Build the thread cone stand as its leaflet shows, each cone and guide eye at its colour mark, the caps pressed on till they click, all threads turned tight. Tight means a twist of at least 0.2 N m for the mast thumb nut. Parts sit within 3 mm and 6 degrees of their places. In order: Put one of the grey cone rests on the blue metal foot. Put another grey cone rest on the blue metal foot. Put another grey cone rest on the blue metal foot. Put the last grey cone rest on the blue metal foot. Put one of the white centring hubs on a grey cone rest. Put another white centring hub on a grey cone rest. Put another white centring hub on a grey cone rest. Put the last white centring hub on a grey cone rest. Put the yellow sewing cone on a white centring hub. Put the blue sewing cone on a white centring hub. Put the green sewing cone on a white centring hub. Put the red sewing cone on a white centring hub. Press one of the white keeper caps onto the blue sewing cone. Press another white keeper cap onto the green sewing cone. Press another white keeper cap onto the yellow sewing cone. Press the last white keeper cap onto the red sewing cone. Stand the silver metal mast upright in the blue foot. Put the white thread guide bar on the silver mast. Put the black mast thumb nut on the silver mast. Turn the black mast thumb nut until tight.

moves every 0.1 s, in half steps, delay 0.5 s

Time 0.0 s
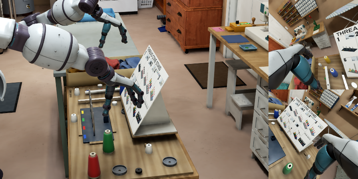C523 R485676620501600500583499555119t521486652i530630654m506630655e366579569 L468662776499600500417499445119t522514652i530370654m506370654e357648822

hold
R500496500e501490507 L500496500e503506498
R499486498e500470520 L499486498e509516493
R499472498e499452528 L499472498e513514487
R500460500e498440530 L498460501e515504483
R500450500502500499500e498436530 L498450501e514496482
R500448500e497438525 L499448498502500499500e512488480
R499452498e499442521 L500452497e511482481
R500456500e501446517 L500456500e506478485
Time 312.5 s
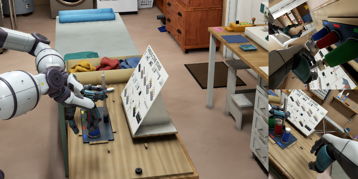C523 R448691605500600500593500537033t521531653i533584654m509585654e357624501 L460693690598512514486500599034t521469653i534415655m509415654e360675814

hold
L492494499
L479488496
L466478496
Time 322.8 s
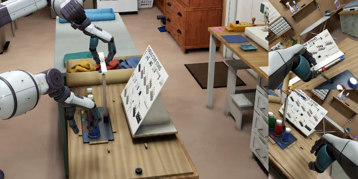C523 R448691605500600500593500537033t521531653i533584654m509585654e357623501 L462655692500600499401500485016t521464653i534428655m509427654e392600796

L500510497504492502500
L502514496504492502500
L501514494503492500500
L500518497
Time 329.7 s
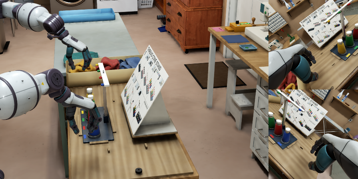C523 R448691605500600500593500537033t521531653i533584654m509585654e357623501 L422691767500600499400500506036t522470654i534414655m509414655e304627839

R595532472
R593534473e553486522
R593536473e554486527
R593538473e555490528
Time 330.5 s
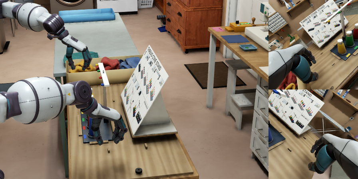C523 R474700597499600500593501537039t521528653i533587654m509588654e370620506 L422691767500600500400500506036t522470654i534414655m509414655e304627839

R535552490
R516540495
R503522498
R499508498
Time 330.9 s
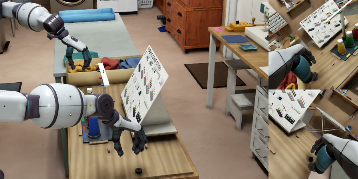C523 R493710592499600500593501537039t521528653i533587654m509588654e383619513 L422691767500600500400500506036t522470654i534414655m509414655e304626839

hold
hold
hold
R502506499
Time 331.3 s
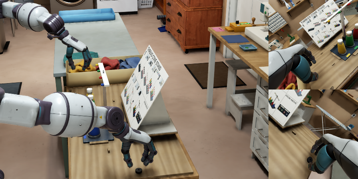C523 R499720590499600500593501537039t521528653i533587654m509588654e390622517 L422691767500600499400500506036t522470654i534414655m509414655e304626839

R502514499
R503524500
R503532500
R500530500
R500522500
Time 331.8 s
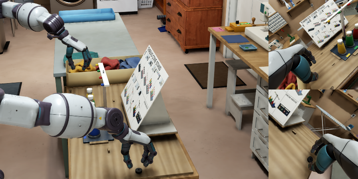C523 R499720590500600500593500537039t521528653i533587654m509588654e390622517 L422691767500600499400500506036t522470654i534414655m509414655e304626839

R500512500
hold
R499504498
hold
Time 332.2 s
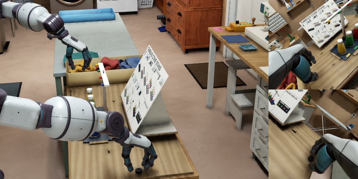C523 R500725589500600500593500537039t521528653i533587654m509588654e391624518 L422691767500600499400500506036t522470654i534414655m509414655e304626839

R500504500500502500500t500504500i500497500m500497500
Rt500505500i500496500m500496500
Ri500495500m500496500
Rt501505500i500495500m500496500
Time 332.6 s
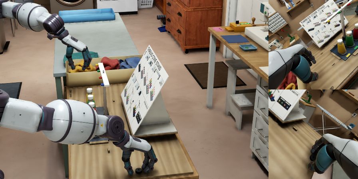C523 R500728590500600500593500537038t521529653i533587654m509588654e392625519 L422691767500600499400500506036t522470654i534414655m509414655e304626839

Rt501506500i500495500m500496500
Ri500495500m500496500
R502504499t501507499i500495500m500496500
Rt501508499i500495500m500496500
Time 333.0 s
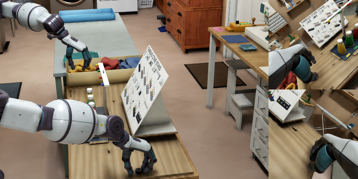C523 R500728590500600500593500536035t521529653i533585654m509585654e392625519 L422691767500600499400500506036t522470654i534414655m509414655e304626839

Rt501508499i500495500m500496500
R500502500t500506500i500495500m500496500
Rt500506500i500495500m500496500
Rt500503500i500499500m501500500
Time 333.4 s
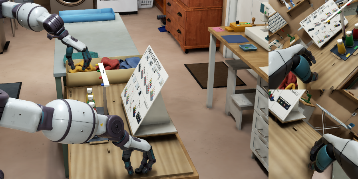C523 R499728590499600500593501536028t521531654i533579655m509580654e392625519 L422691767500600499400500506036t522470654i534414655m509414655e304626839

Rt501508498i500498499m500498499
Rt501512496i499496498m500496498
Rt501514496i499495498
Rt501514497i499493498m500493498
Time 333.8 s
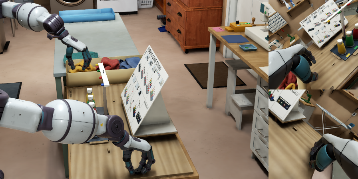C523 R499728589500600500593500536019t521535654i534574655m509576655e392625519 L422691767500600499400500506036t522470654i534414655m509414655e304626839

hold
R502504499
Rm499493497
R500504500
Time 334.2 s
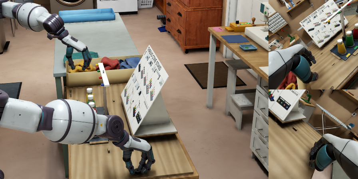C523 R499728589500600500593500536017t521537653i534573655m509576654e392625518 L422691767500600499400500506036t522470654i534414655m509414655e304626839

hold
hold
R500494500
R500486500
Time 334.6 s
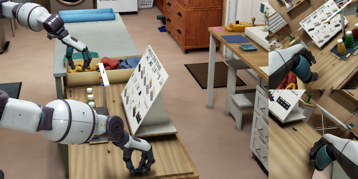C523 R500728590500600500593500536017t521537654i534573655m509576655e392625518 L422691767500600499400500506036t522470654i534414655m509414655e304626839

R501464502502496499500
R498442507500492500500
R493420521500488500500
R487410535500484500500t502513496e491472495
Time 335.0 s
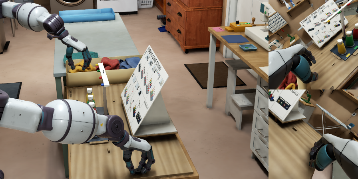C523 R500728590500600500593500536016t521537654i534573655m509575655e392625519 L422691767500600499400500506036t522470654i534414655m509414655e304626839

R481410550500482500500e497468500
R477416561500482500500e498468501
R475424568501482502500
R474424571501480502500
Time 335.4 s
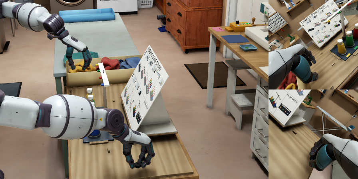C523 R499719591500600500592500540016t521537654i534573655m509575655e390623517 L422691767500600499400500506036t522470654i534414655m509414655e304626839

R472432575500480503500
R470432579500482500500e519474518
R472436581500482500500e522470521
R470438582501482502500e523468523
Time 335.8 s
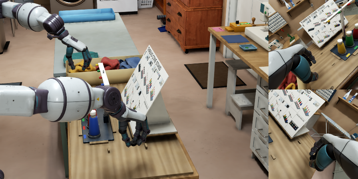C523 R495701601501600500586499551016t521537653i534573655m509575654e388617516 L422691767500600499400500506036t522470654i534414655m509414655e304626839

R468442583501482502500
R470440585500480500500
R470444585500480500500
R467448584501482502500e531466537
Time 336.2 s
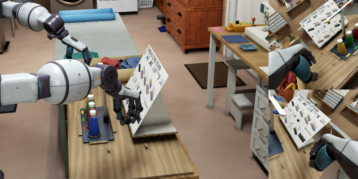C523 R489686618501600500578499562016t521537653i534573655m509575654e391613519 L422691767500600499400500506036t522470654i534414655m509414655e304626839

R466448587501482502500
R468450589501482502500
R466452590500480500500
R466456590500480500500e538468552
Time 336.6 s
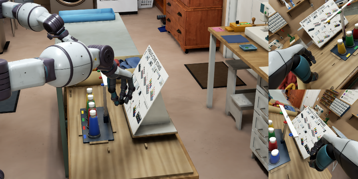C523 R482673635501600500569499573016t521537653i534573655m509575654e396607524 L422691767500600499400500506036t522470654i534414655m509414655e304627839

R466460590501482502500e537468554
R466460593501482502500t503513497i498493498e537470557
R464470594500482500500e538480559
R466472593500482500500e536476563
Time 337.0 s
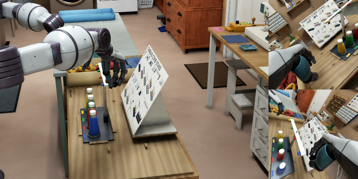C523 R475662654501600500558499581016t521537653i534573655m509575654e403600532 L422691767500600500400500506036t522470654i534414655m509414655e304627839

R470488579500484500500e532486554
R477500561503488500500t502511498i499494498m500495498e525496542
R486514534503492500500t501510498 L500500500
R494520512t501509498
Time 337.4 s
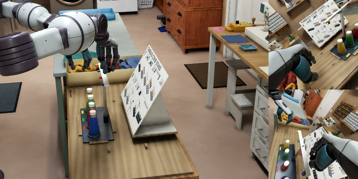C523 R468654673500600500546500589016t522537653i534573655m509575654e411594544 L422691767499600499400499506036t522470654i534414655m509414655e304626839

R498514501m500496498
Ri499495498
R500500500
hold
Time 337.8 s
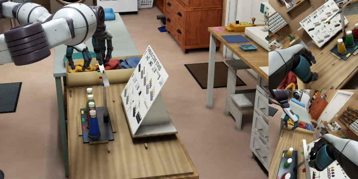C523 R462652689500600500537500593017t522537654i534573655m509575654e418590555 L422691768500600499400500506036t522470654i534414655m509414655e304626839

hold
hold
hold
hold
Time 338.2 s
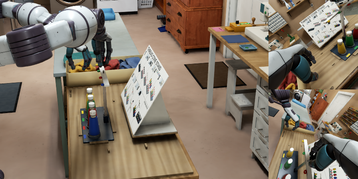C523 R462654690500600500536499593017t522536654i534573655m509575654e419592556 L422691767500600499400500506036t522470654i534414655m509414655e304626839

hold
R501502502
R500506503
R500510503
R501516502
R500518500
R500518500
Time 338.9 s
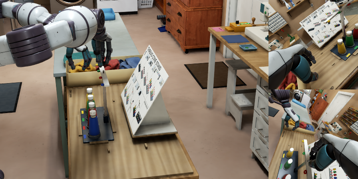C523 R462654690500600500536499593017t522537654i534573655m509575654e419592556 L422691768500600499400500506036t522470654i534414655m509414655e304626839

R500514500
R500512500
R500508500
R500508500
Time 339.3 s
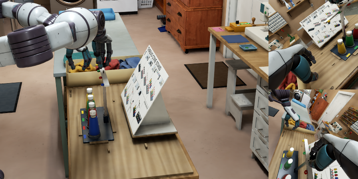C523 R462657690500600500536500593017t522537654i534573655m509575654e420593557 L422691768500600499400500506036t522470654i534414655m509414655e304626839

R500506500
R500508500
R500508500
R500508500
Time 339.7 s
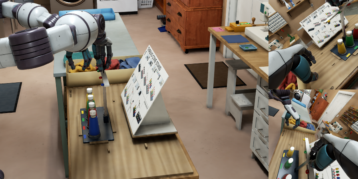C523 R462660690500600500536499593017t522537654i534573655m509575654e420594557 L422691768500600499400500506036t522470654i534414655m509414655e304626839

R500506500t500510498m500496499
R500506500
R500506500
R500504500
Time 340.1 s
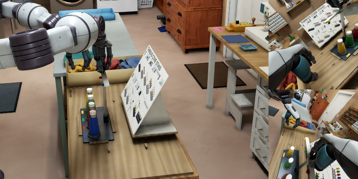C523 R462661690500600500536499593017t522537654i534573655m509575654e421595557 L422691768500600499400500506036t522470654i534414655m509414655e304626839

R500504500
Rt501511497m500495498
R500502500t501512497i499494499m500494498
Rt502513496i499494498
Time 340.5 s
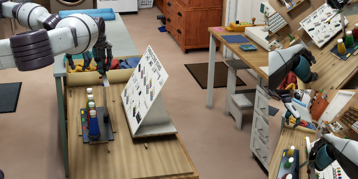C523 R462663690500600500536499593017t521537654i534573655m509576655e421596557 L422691768500600499400500506036t522470654i534414655m509414655e304626839

Ri499493498
Rm499493497
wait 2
R500502500500516500500t501514497
R500502500500536500500
R500502500498552501500e498478507
R500502500498562501500e509508511
R500502500500570500500t503514496
R502502499499578498500
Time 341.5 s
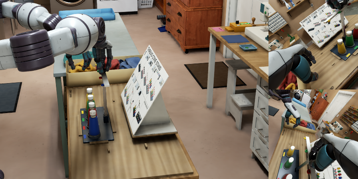C523 R462663690500600501536499593016t521537653i534572655m509575654e421596557 L422691768500600499400500506036t522470654i534414655m509414655e304626839

R503502500499582498500
R501502502497590500500e523464576
R502502499497600500500
R502502499496606498500e529464612
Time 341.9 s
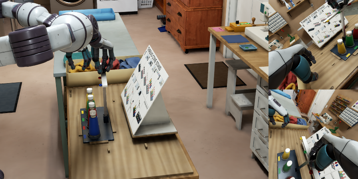C523 R462663690499600500565500576016t520537654i534572655m509575654e421594558 L422691768500600499400500506036t522470654i534414655m509414655e304626839

R502502499496608498500e528470623
R502502499494610499500e525478623
R499502498496610501500t504514497i498493498e508454623
R499502498496608501500e489428625
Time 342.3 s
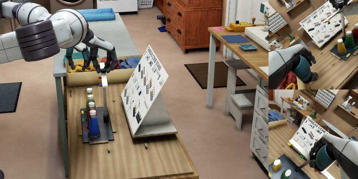C523 R462663690499600502597501526016t520537653i534572655m509575654e424590568 L422691767500600500400500506036t522470654i534414655m509414655e304627839

R499502498496606501500e478424621
R497500500496592501500e481448596
R500500500497570502500t504513497i499494498m500494498
R502502499497542502500t502506499i499497499m500497499e500500533
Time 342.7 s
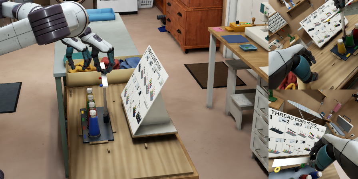C523 R463663689500600502587501450016t520537653i534572655m509575654e430584590 L422691768500600500400500506036t522470654i534414655m509414655e304626839

R503502498498518501500t499500500i500499500m500500499
Rt500499500i500501500m500501500
Ri500501500
Rt501499500i500502500m500501500
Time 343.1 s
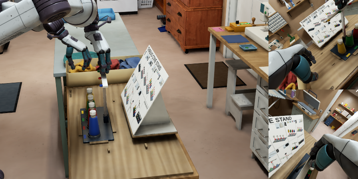C523 R462663689501600501531501405016t521537653i534572655m509575654e427571612 L422691768500600499400500506036t522470654i534414655m509414655e304626839

Rt500498500i500502500m500502500
Rt500495500i499507500m500506500
Rt500493499i499512499m500509500
Rt501496499i500509499m500506500
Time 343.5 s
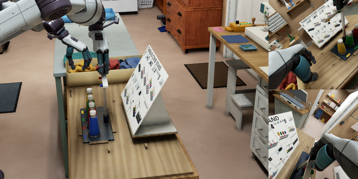C523 R462663689501600501512501401018t520536654i534573655m509576654e427571616 L422691767500600499400500506036t522470654i534414655m509414655e304626839

Rt501500500i500505500
hold
hold
R500500500500488500500t500501500
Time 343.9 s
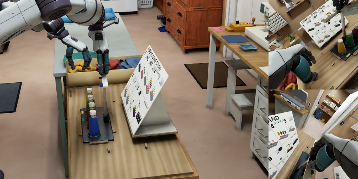C523 R462663689500600500512500401023t521533654i534576655m509579654e427571616 L422691768500600499400500506036t522470654i534414655m509414655e304626839

R500500500500472500500
R500500500500450500500
R500500500500430500500e491484459
R500498500500414500500
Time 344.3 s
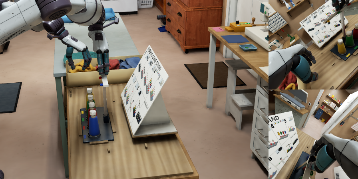C523 R462663689500600500512500401034t521531653i533585655m509585654e427571616 L422691768500600499400500506036t522470654i534414655m509414655e304626839

R500498500502404499500e485486423
R500500500502398499500
R499500498502396499500e485506393
R500500500503396500500e483514384
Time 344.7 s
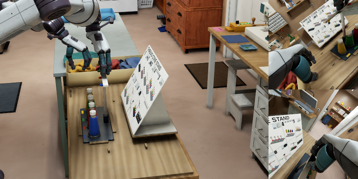C523 R462663689500600500538500407033t521531653i533585655m509585654e427570613 L422691768500600499400500506036t522470654i534414655m509414655e304626839

R500500500503396500500
R498500501503398500500e481536385
R499500498504402499500
R500498500506412501500e478528416
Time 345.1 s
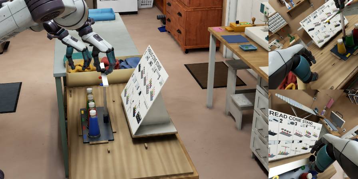C523 R462663690500600499589500454033t521531653i533585655m509585654e424568599 L422691768500600499400500506036t522470654i534414655m509414655e304627839

R500500500504422502500e482518441
R501498502503430500500
R501498502503434500500
R500502500504436502500
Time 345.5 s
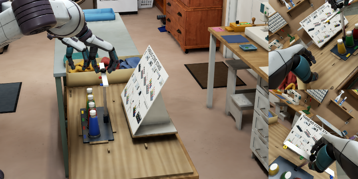C523 R462663690500600498596500527033t521531653i533585655m509585654e421573577 L422691767500600499400500506036t522470654i534414655m509414655e304626839

R503500500504438502500e518588468
R502500499502438503500e524602476
R502504499501434502500
R500500500501432502500
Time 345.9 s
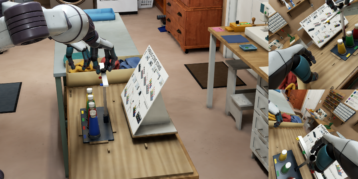C523 R462663690501600499567500574033t521531653i533585655m509585654e417577564 L422691768500600499400500506036t522470654i534414655m509414655e304626839

R498500501500430503500t500503500i500497500m500498500
R498500501500422503500t500505500i500494500m500495500e533556543
R498502501500416503500t500505500
R500502503500424503500t500505500i500494500m500495500
